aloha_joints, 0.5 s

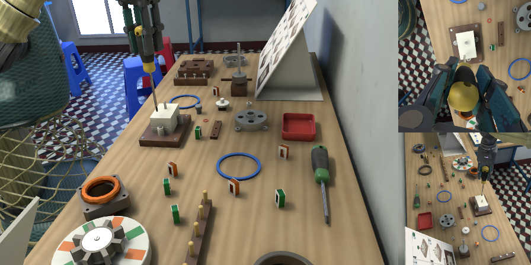R joints 135 -11 -75 102 47 -79 56, 547 -620 238, 0 0 -100, 69 -73 0, 31. Torso joints 412. Camera 562 -1341 423, 10 86 -51, 98 -16 -8
[2.365, -0.191, -1.301, 1.783, 0.815, -1.372, 0.985, 0.27, 0.412]

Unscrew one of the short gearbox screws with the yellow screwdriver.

[2.217, -0.215, -1.441, 1.750, 0.952, -1.484, 1.726, 0.19, 0.412]
